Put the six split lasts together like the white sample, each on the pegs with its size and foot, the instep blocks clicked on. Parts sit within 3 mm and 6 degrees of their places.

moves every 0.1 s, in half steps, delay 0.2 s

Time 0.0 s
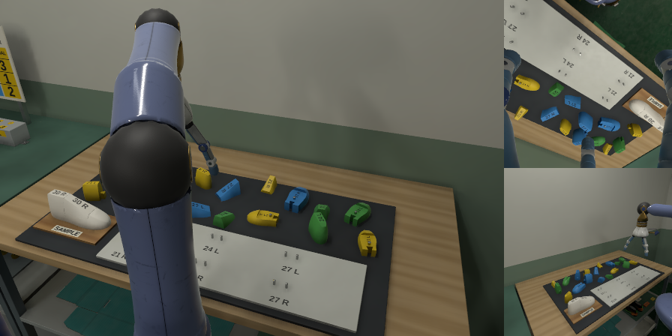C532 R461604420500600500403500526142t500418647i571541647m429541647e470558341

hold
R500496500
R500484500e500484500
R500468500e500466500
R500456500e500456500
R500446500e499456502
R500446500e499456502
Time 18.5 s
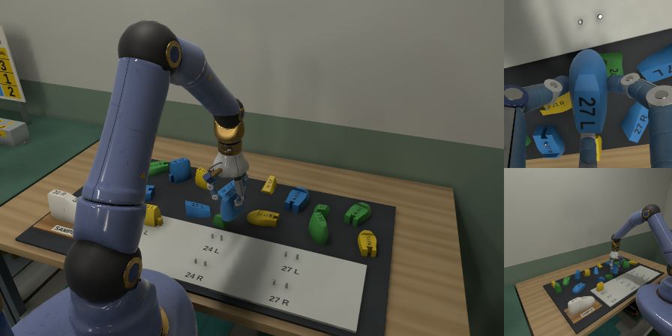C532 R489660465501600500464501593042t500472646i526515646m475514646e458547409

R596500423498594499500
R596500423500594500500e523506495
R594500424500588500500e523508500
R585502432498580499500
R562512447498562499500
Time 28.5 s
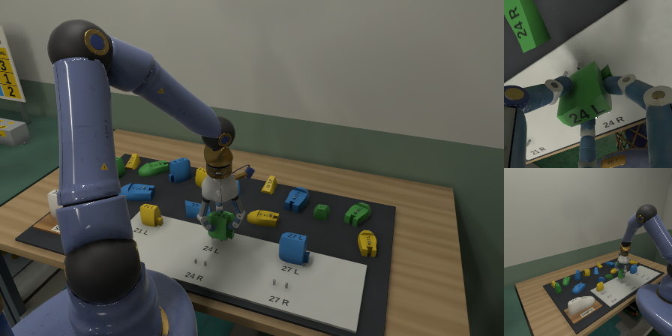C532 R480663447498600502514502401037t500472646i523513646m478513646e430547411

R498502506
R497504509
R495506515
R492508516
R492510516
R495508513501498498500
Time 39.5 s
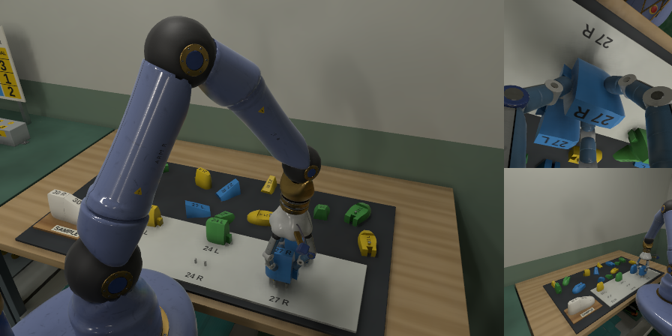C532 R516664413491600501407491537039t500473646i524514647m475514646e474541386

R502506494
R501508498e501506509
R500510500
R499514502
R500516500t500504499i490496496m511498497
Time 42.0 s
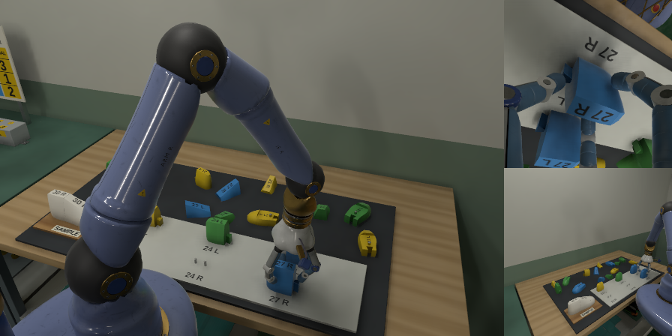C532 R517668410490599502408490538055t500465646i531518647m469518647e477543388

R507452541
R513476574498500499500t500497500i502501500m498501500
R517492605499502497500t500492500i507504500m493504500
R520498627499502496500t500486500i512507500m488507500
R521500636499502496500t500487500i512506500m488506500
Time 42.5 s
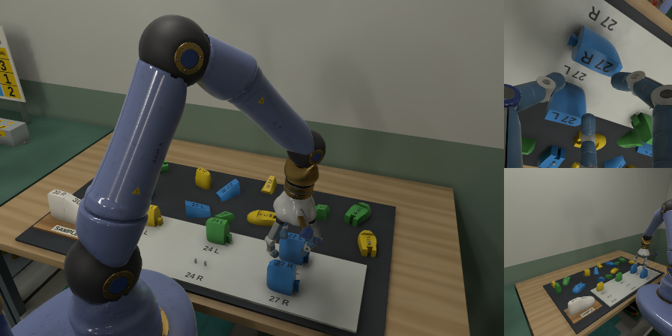C532 R519657421491600501408491538057t500463646i532519647m468519647e472541387

R520500640499502496500
R520500638500502494500
R520500638500502494500
R522502639502502494500e513572580
R521502636502502494500
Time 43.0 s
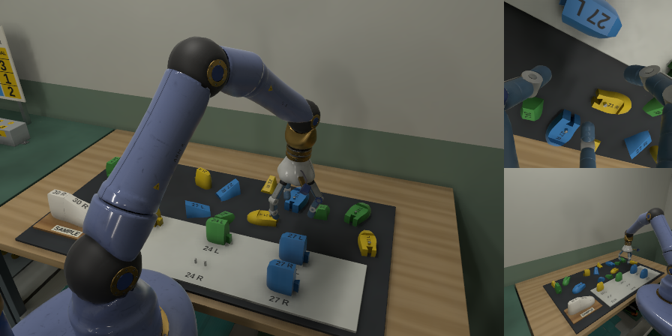C532 R525657457495600499408496540085t500449646i544525647m456525647e477552405

R520506632502502494500
R520512621502502494500
R517522593501502496500
R511528559
R505520529
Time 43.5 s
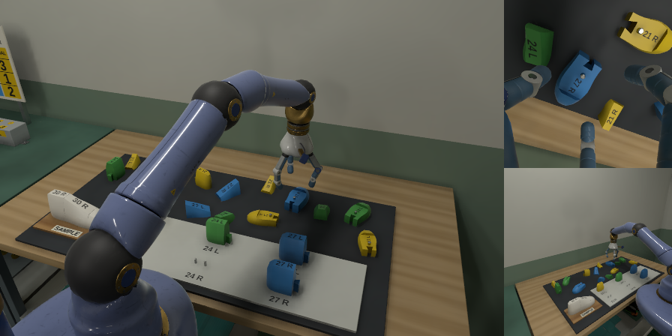C532 R530659490499600498409500541086t500449646i544525647m456525647e482577426

R503508510503500499500
hold
hold
R500500500
hold
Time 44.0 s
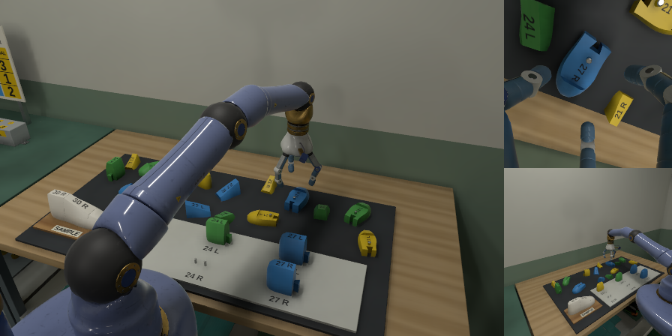C532 R531662496500600499409500542086t500449646i544525647m456525647e484589431

R500508500
R502524501
R502548501
R504572501
R504574501t500505500i496498500m504498500
R504558501501500498500
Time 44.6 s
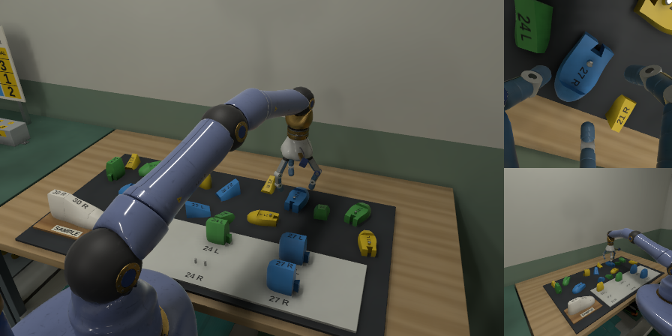C532 R531667496500600499409500542086t500449646i544525647m456525647e484591431

R504534501t500505500m504498500
Rt500505500i496498500m504498500
Rt500505500i495498500m505498500
Rt500501500i499500500m504498500
Rt500499500m505497500
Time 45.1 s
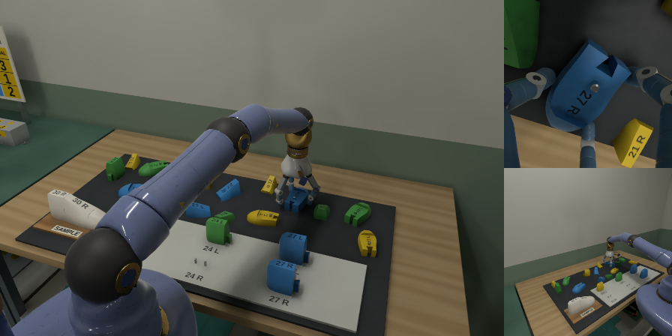C532 R532680496500600499409501542076t500454647i541523647m460523647e486598432

Rt500502499i498498499m502499499
Rt500507499i493495498m505497499
Rt500508499i492495498m506496498
hold
Rt500507499m505495499
R500494500i496495500
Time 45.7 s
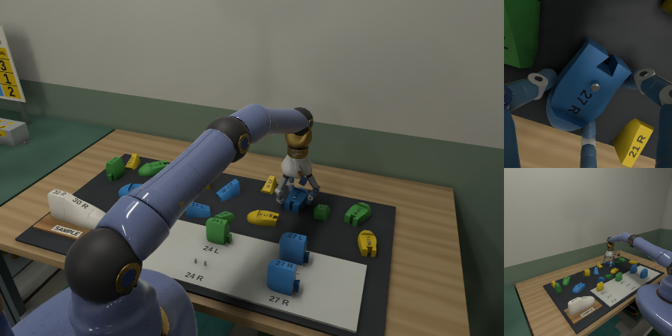C532 R532680496500600499409501542070t500456646i537522646m464522646e485598432

R500486500i497495500m504494499
R501472498
R499458497
R498456499
R500464500
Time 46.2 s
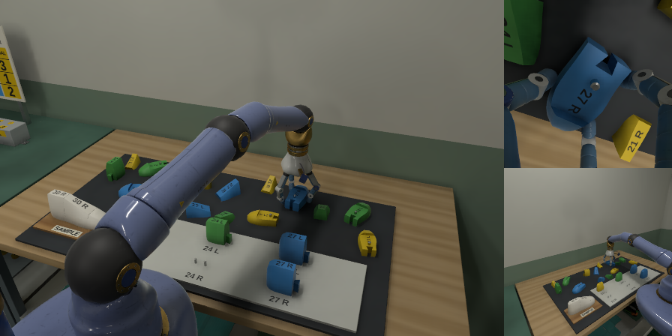C532 R532677496500600499409501542069t500456646i536522646m465521646e485596432

R500480500
R500490500
Rm503493499
hold
hold
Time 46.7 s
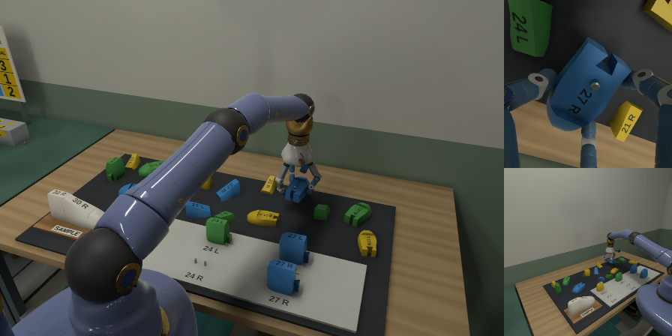C532 R532670496500600499409501542069t500456646i536522646m465521646e485593431

R501484484500508500500
R503468461500518500500i498495499
R506446426500532500500
R508438397500546500500
R509452376500556500500e471388442
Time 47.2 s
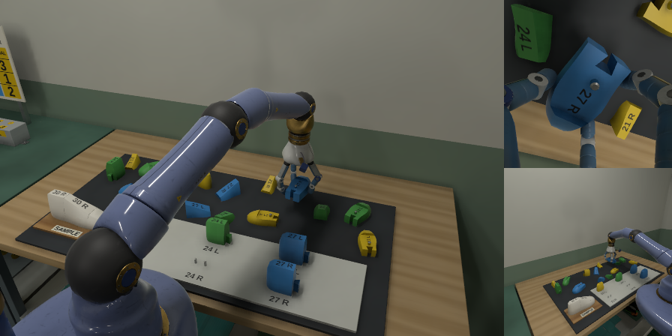C532 R532667493500600499412501547069t500455646i536522646m464521646e484586429

R509474368497560501500
R510490366497562501500i499495499
R511496364497562501500
R511498364497562501500
R511498364497562501500
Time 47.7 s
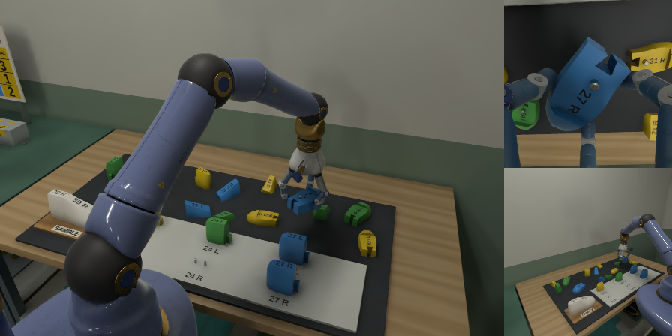C532 R535658462500600500445500583069t500455646i536521646m464520646e478559414

R511500364497562501500
R510498366497562501500
R510498372497560501500
R509500381499556502500
R508502408499542502500
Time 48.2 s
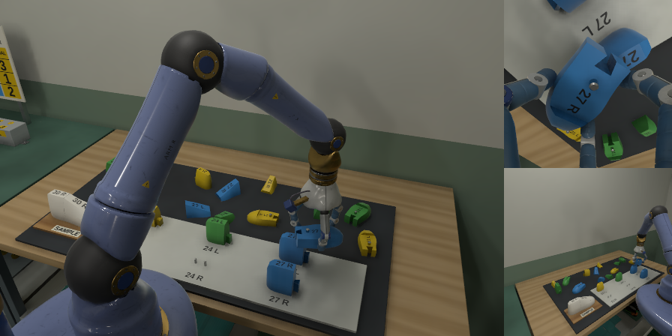C532 R537658426500600500498500600069t500455646i536521646m464520646e475548400

R506506439497526501500e503498492
R503528472498514499500
R501548490
R501548498
R500538500
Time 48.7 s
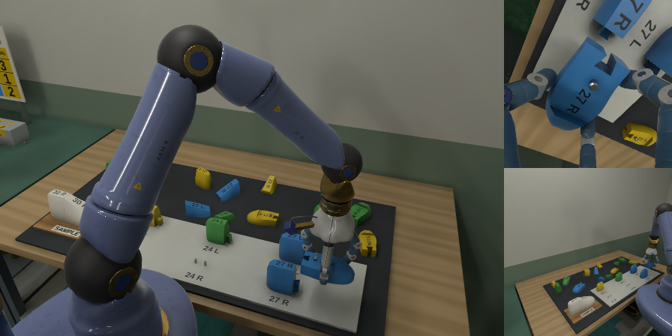C532 R538660405499600500531500595069t500455646i536521646m464520646e477546395

R499520502
hold
hold
hold
R493502502t500513498i495493499m507492498
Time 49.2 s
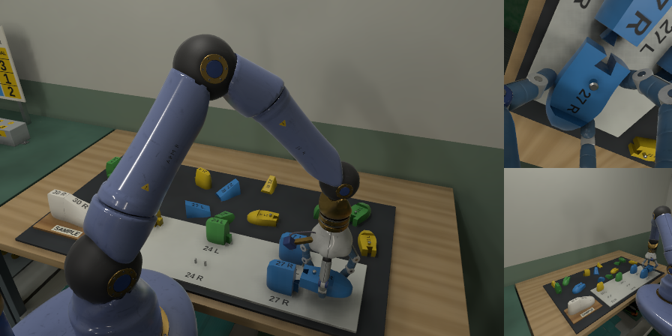C532 R539669405499600500531500595069t500455646i536521646m464520646e481549397

R488504504497498501500t500514498i493491499m508491498
R484504505m508490498
R485504506498498499500t500512498
R488504504
R493504502
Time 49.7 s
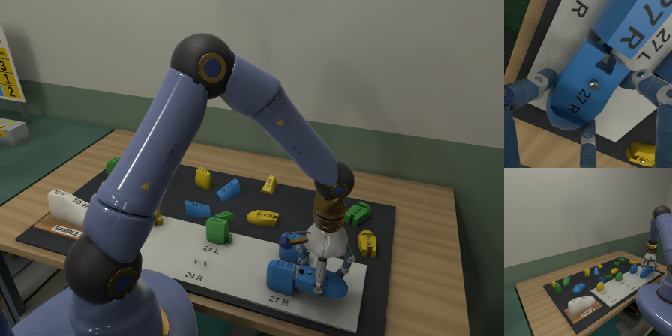C532 R536670406499600499530501595068t500455647i536520646m465520646e480549398

R497506501
R500510500
R500514500
R500516500
R498522499i496493499m506489498
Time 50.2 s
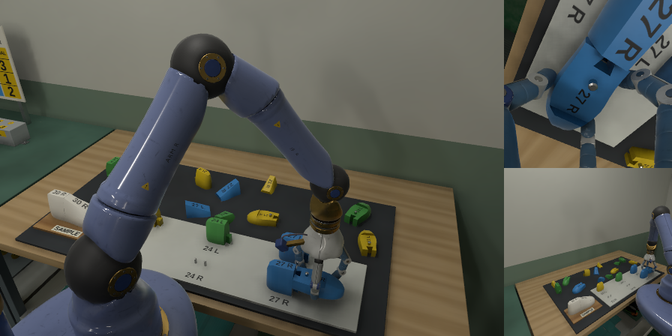C532 R535672406500600499530501595067t500455647i535520646m465520646e480549399

R498528499500502500500
R498524499i499493499
R499518497
R499514497
hold
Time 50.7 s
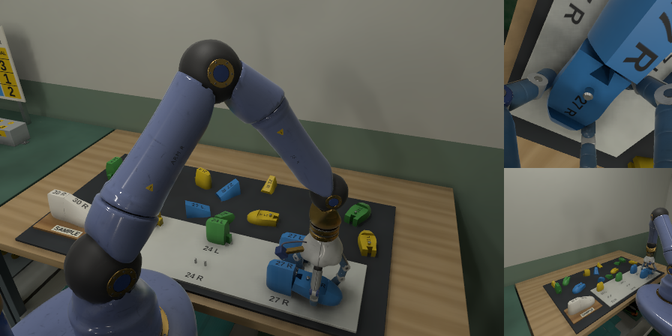C532 R535676406500600498531502595066t500455646i534519646m466520646e482552400

hold
R496500499
R496490499
R498478499
R498470499
R500470500500502500500
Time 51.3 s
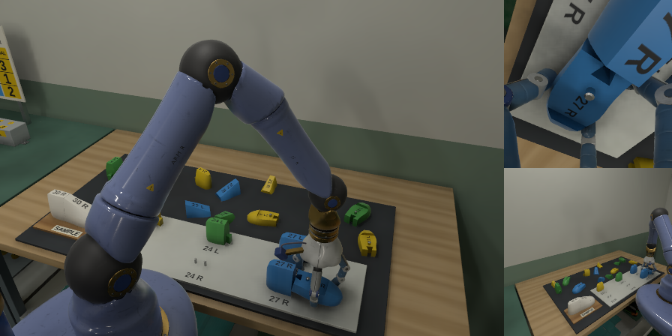C532 R535677406500600498531502595066t500455646i534519646m466520646e482552400

R503474499497502497500
R507484498491500490500
R511494498484500484500
R511500498483502481500
R510502497486500485500
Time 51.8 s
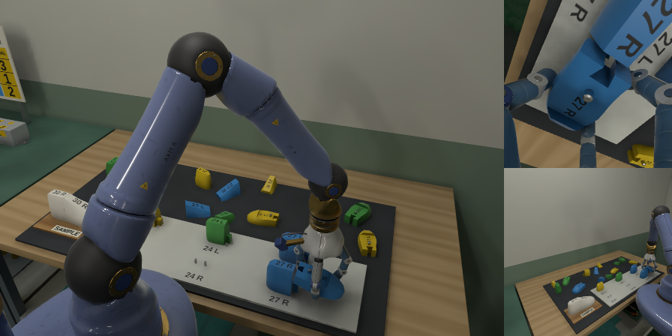C532 R535670406503600496531503595066t500455647i534518646m466520646e478549399

R507502498492500491500
hold
R500498500
hold
hold
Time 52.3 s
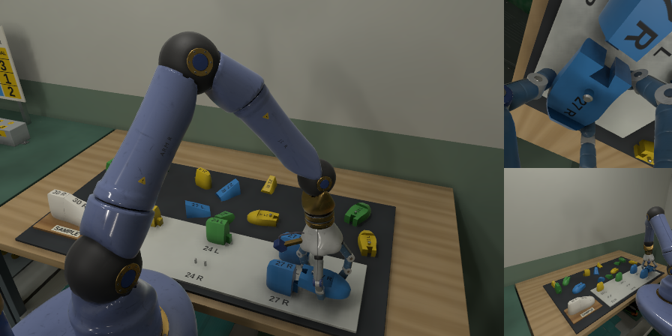C532 R538671405513598487532509594066t500455647i534518646m466520646e474550405

hold
R500506500508500507500
R500510500514500515500
R503512497517500519500
R501514498517500519500
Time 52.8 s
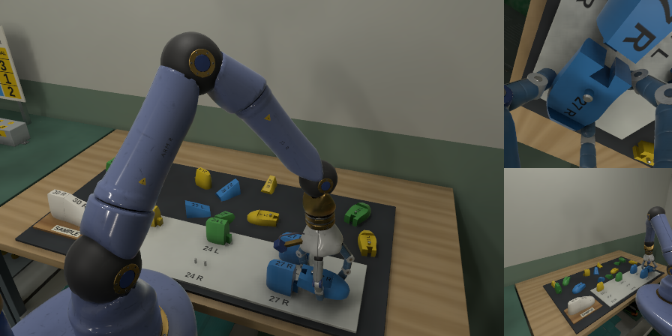C532 R538672405510599490532506594066t500455647i534518646m466520646e475550404

R500514500513500511500
R500516500
R500514500
R500510500
R500504500
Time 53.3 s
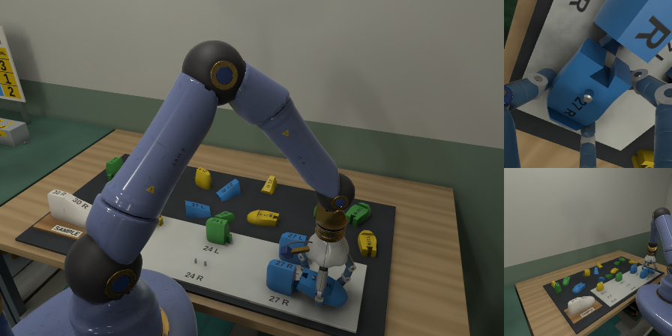C532 R538676405500600500532500595066t500455647i534518646m466520646e484552398

R500504500
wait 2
Rt500507499i499498500m503495499
Rt500499500i499500500m500500501
Ri501500500m499500500
Rt500498500i502501500m498500500
Rt500498500i503501500m498500500
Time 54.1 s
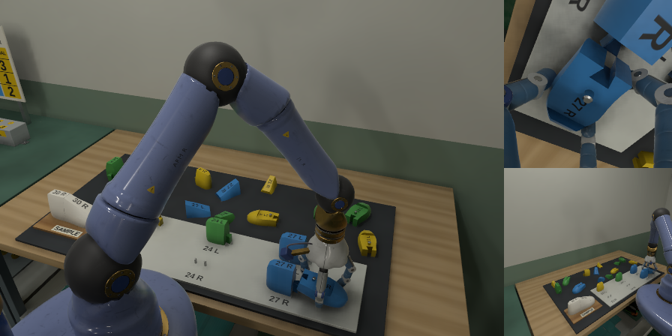C532 R538676405500600500532500595066t500454647i534518646m466520646e484552398

Rt500497500i503501500m497501500
Rt500493500i509506500m489505500
Rt500495500m489505500
R500500500t500498500i507506500m492504500
Rm497501500
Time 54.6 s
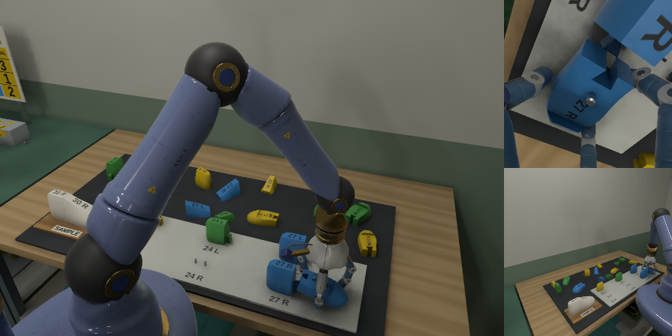C532 R538677405500600500532500595075t500450647i538520646m462522647e485552398

R500494500t500502500i501501500m501500500
R498482499
R498462499500498500500e478484497
R499440497499496502500
R499438497500496500500
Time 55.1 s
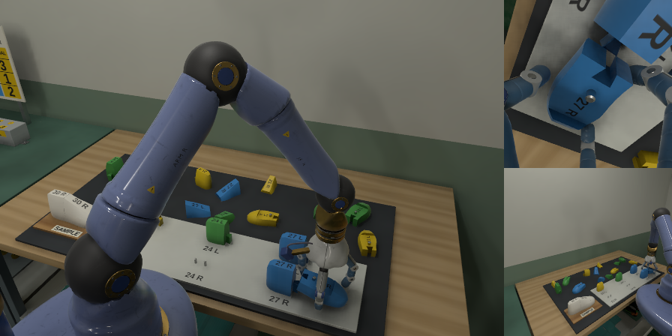C532 R538675405500600500532500595087t500448647i545526646m455526647e484551398

R499452496
R501474498
R500490500
hold
hold
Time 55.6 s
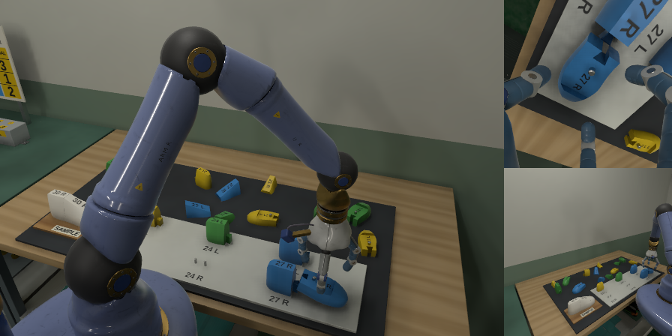C532 R537663405500600500530500596087t500449647i545526646m456526647e477546394

hold
R507506498504498512500
R511512498511498525500
R514516496513500530500
R511518498512500527500
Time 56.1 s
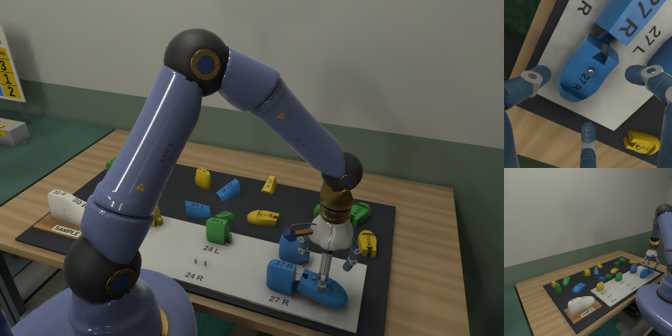C532 R538663405494600502529500596086t500449647i545526646m456526647e479547394

R503524499509500518500
R497532501504500508500
R493532502
R492530504t500503500i497499500m502498500
R493524502t500505500i495498500m504497500
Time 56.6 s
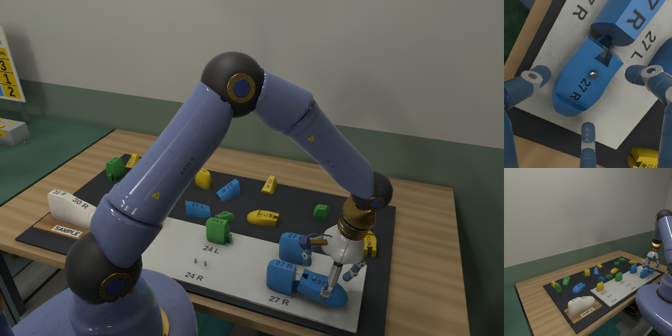C532 R539670405478597509529498596086t500449647i545526646m456526647e491555393

R496518501t500505500m504497500
Rt500505500i496497500m504498500
Rt500505500i496497500m504498500
R500500500t500505500i496497500m504498500
Rt500499500i500500501m504498500
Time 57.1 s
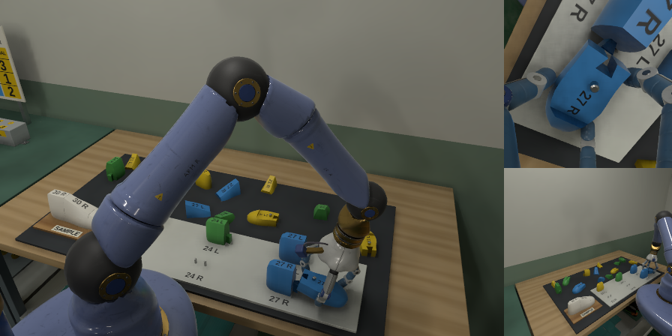C532 R537674405478597509529498596076t500454647i540523646m460523647e493557394

Rt500498500i502501500m504497500
Rt500501500i499500500m501499500
Rt500506499i493496499m505497499
Rt500508499i491495499m507496499
hold
R500498500t500507499i495497499m507495499
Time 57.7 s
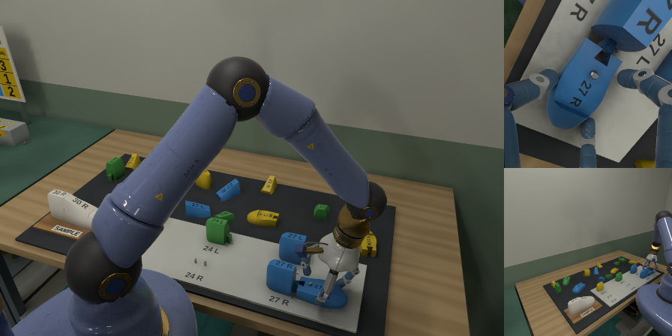C532 R537674405478597509529498596067t500457647i535521646m464521647e493557394

R500490500t500507499i496497499m507494498
R500480500
R499466502
R497456501t500508499i498498500m507493499
R498460499t500506500i497498500m505497500
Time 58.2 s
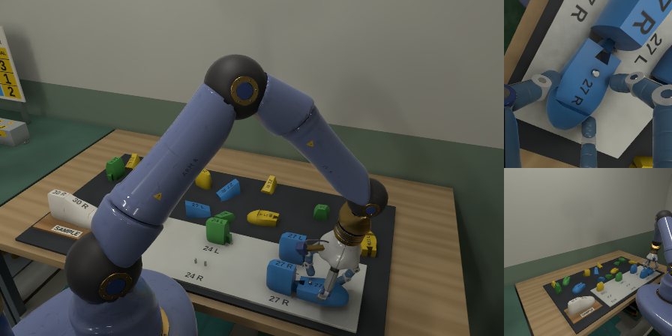C532 R538672405478597509529498596058t500461646i529517645m467520646e492556394

R500472500t500505500i496498500m505498500
Rt500501501i499500501m501500501
R500496500t500503501i498499502m502499502
Rt500503500i498499501m502499501
Rt500504500i497498500m503498500
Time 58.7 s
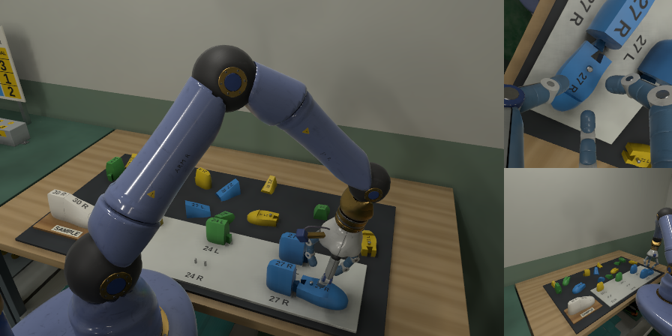C532 R537664405478597509529498596044t500469646i526515646m474515646e488552392

Rt500505500i496497500m505498500
Ri496498500m504498500
Rt500504500i496498500m504498500
Rt500505500i496498500m504498500
Ri496498500m504498500
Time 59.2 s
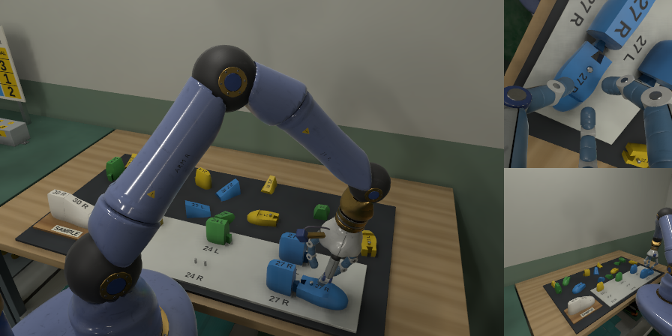C532 R537664405478597509529498596033t500475646i521512647m479512647e488552392

Rt500504500i496498500m504498500
Rt500505500i496497500m504497500
Ri496497500m504497500
Rt500505500i496497500m504497500
Rt500505500i496498500m504498500
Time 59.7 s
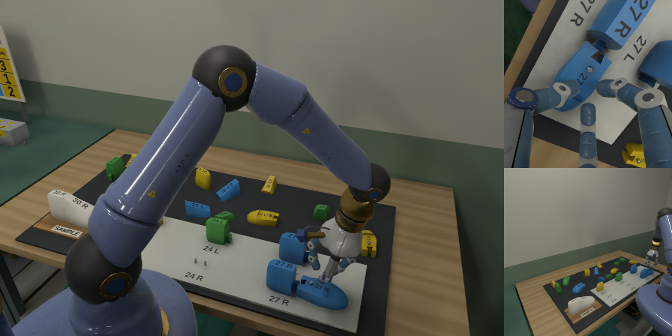C532 R537664405478597509529498596020t500482646i516509647m484509647e488552392

Rt500505500i495498500m504498500
Rt500505500i495498500m505498500
Rt500505500i495497500m505497500
Rt500505500i495497500m505497500
Rt500501500i500499500m500499500
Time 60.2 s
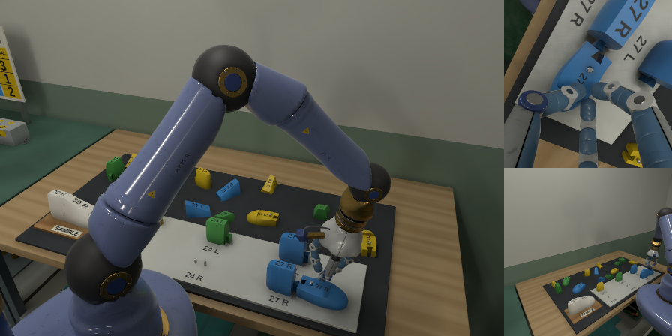C532 R537664405478597509529498596007t500489646i510506647m490506647e488552392

R500498500499502497500t500491500i507504500m493504500
R500496500497504490500t500486500i512507500m488507500
R497494501491508482500t500482500i516509500m484509500
R497492501486510474500t500482500i517510500m483510500
R497490503488510475500t500482500i517510500m483510500
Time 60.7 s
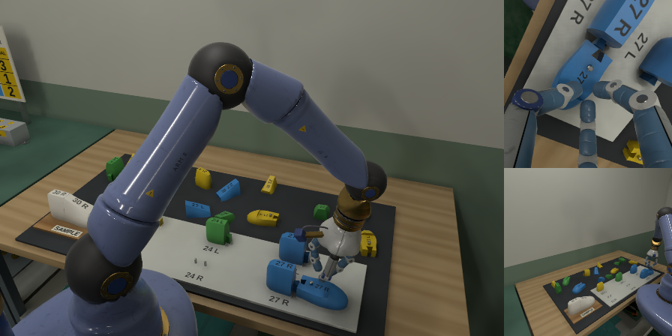C532 R538664405483598508531498595019t500482647i515509647m485509647e487551392

R497492501491508482500t500482500i517510500m483510500
R500496500495504490500t500482500i517510500m483510500
R499498502t500487500
hold
R500500500498500499500
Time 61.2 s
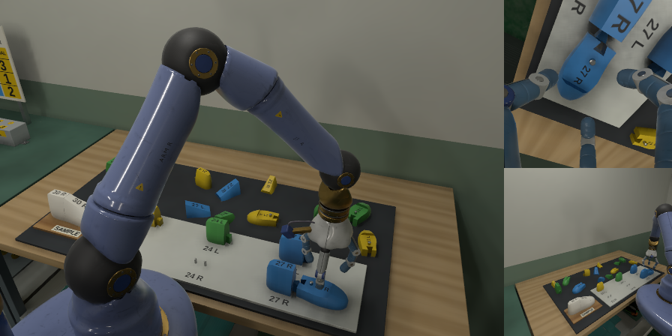C532 R538662405499600500537500593075t500454647i539523647m460523647e478546394

hold
hold
R499512497
R499530497
R500554500e524524521
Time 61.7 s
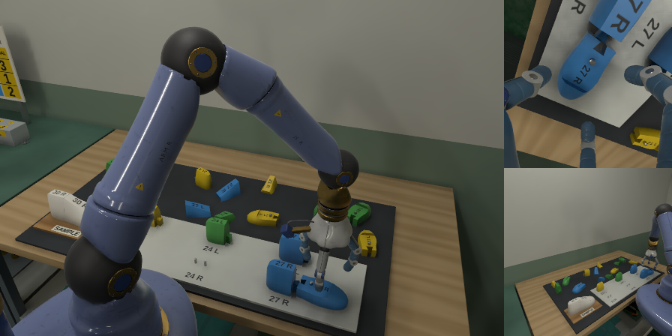C532 R538663405499600499537501593085t500449647i544525647m456525647e477546395

R501568503t500503500i498499500m502499500e531532526
R499560502t500505500i496498500m504498500
R500540500
R501518498t500505500i496497500m504498500
Rt500505500i496497500m504497500
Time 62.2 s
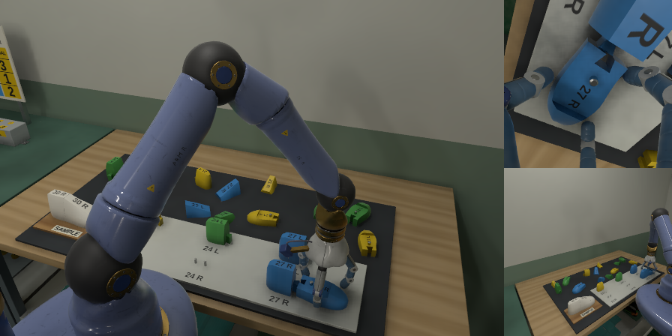C532 R537676405499600499537501593080t500453647i542524647m458524647e484552399

Rt500505500i496497500m504497500
Rt500500499i500500499m504497500
Rt500499500m501500500
Rt500505499i495497499m504498499
Rt500508499i491494499m507496498
Rt500508499
Ri494495499
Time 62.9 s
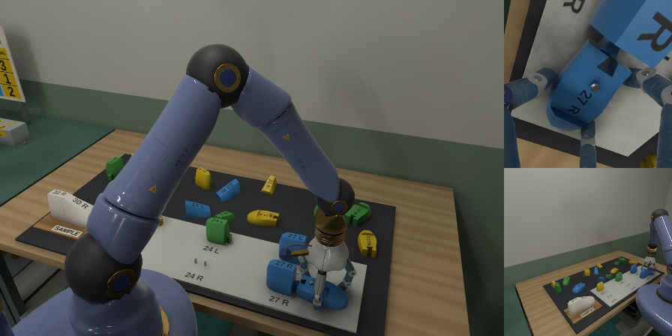C532 R538678405499600499537501593073t500455647i539523646m463522647e485553400

Ri496495499m505495499
R500492500m504495499
R500482500
R498466499
R498452499
R500442500
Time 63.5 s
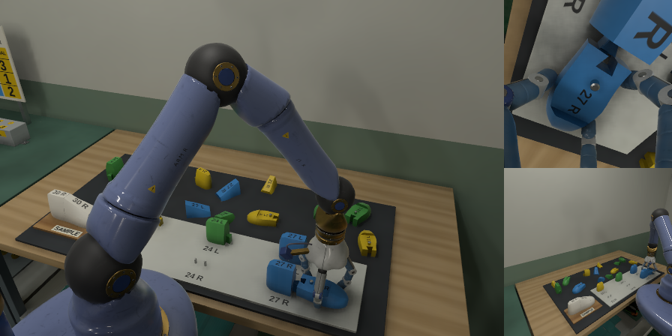C532 R538676405499600499537501593069t500456647i536522646m465521646e484553399

R500444500i497495499m503494499
R500458500
R500476500
R500488500
hold
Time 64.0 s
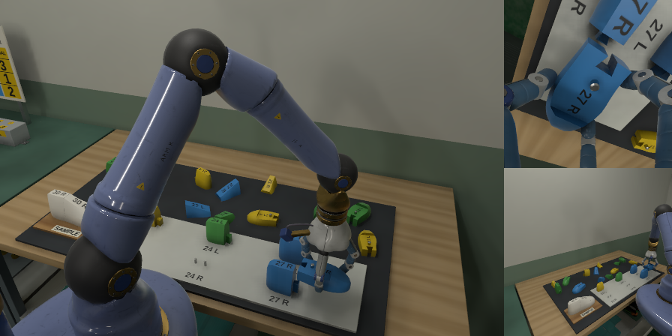C532 R537664405500600500537501593069t500455647i536522646m464521646e477547396

Ri498494500
hold
R500502500
R500512500500496500500
R500522500499492502500
